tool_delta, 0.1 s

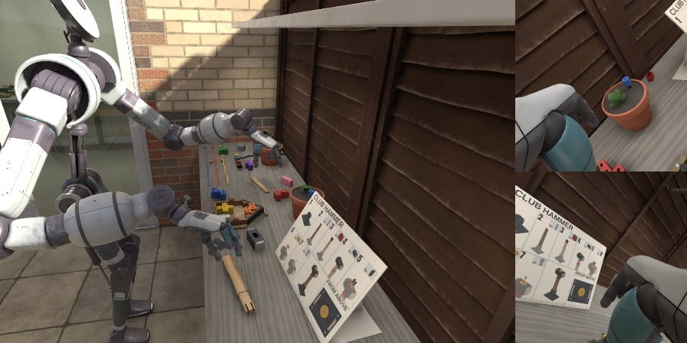R -83 622 739, 42 88 -20, 83 -47 -30, 36, tips 22 19 153, 22 96 155, 8 54 93. L 61 589 1351, 10 99 -2, -97 10 20, 68, tips 21 2 153, 21 -118 155, 9 -54 92. Base. Camera 1571, 1 42 91, 100 -2 0

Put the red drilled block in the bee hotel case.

R500500500500500500501t500500500m500500500 L467479528497499482499t500500500m500500500 B500500500
